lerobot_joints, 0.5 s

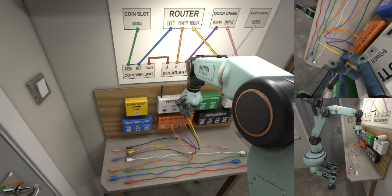R joints 7 21 74 0 72 -7, 537 -67 991, 2 -2 -100, 100 0 2, 12, tips 0 28 103, 6 3 144, -6 3 144. Torso joints 159. Base. Head -8 34. Camera 68 198 1428, 82 -11 -56, -13 -99 0
{"j1.pos": 6.9, "j2.pos": 20.8, "j3.pos": 74.5, "j4.pos": 0.3, "j5.pos": 72.2, "j6.pos": -6.9, "grip.pos": 9, "thumb_x.pos": 0.0, "thumb_y.pos": 28.3, "thumb_z.pos": 102.5, "index_x.pos": 6.4, "index_y.pos": 3.1, "index_z.pos": 144.5, "middle_x.pos": -6.1, "middle_y.pos": 2.9, "middle_z.pos": 144.5, "t1.pos": 159.4, "forward.pos": 0.0, "left.pos": 0.0, "turn_left.pos": 0.0, "pan.pos": -7.5, "tilt.pos": 34.1}

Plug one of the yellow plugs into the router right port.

{"j1.pos": 6.9, "j2.pos": 20.1, "j3.pos": 75.7, "j4.pos": 0.4, "j5.pos": 71.6, "j6.pos": -6.9, "grip.pos": 14, "thumb_x.pos": 0.0, "thumb_y.pos": 28.4, "thumb_z.pos": 102.4, "index_x.pos": -12.8, "index_y.pos": 1.4, "index_z.pos": 132.9, "middle_x.pos": 13.6, "middle_y.pos": 2.2, "middle_z.pos": 132.9, "t1.pos": 159.4, "forward.pos": 0.3, "left.pos": 0.0, "turn_left.pos": 0.0, "pan.pos": -7.5, "tilt.pos": 34.2}
